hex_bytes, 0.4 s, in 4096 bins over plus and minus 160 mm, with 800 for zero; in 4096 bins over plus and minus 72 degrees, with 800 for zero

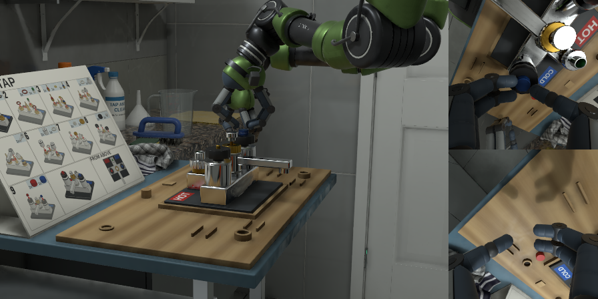R 36 305 1510, 0 100 0, 58 0 -81, 26, tips 0 -22 129, 12 21 130, -12 21 130. L 42 235 1321, 0 100 -1, -99 0 -16, 16, tips 0 17 129, 12 -16 130, -12 -15 130. Base. Camera 379, 0 21 98, 100 0 0

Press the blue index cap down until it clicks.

8038057FC800800800CA78008008008008008008008008008018178878037F380EE7C8007A380580085480180085B801800800800
